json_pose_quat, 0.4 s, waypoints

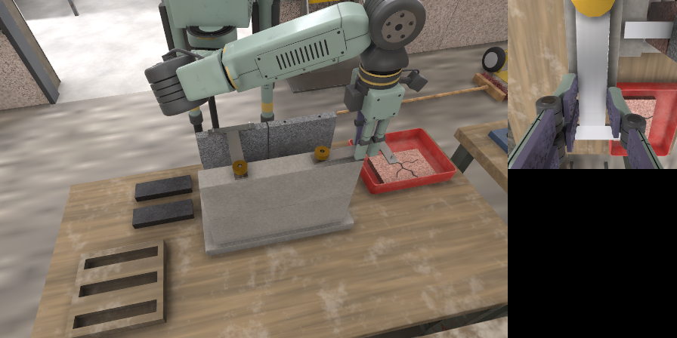R 581 355 284, -1 7 -100, -97 -26 0, 25. Base. Camera 1032 190 711, -66 -8 -75, -8 100 -4
{"arm": {"position": [0.581, 0.355, 0.284], "rotation": [0.023, -0.794, 0.607, 0.026], "gripper": 0.025}, "base": [0.000, 0.000, 0.000]}

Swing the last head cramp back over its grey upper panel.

{"arm": {"position": [0.548, 0.336, 0.286], "rotation": [0.019, -0.912, 0.407, 0.044], "gripper": 0.001}}
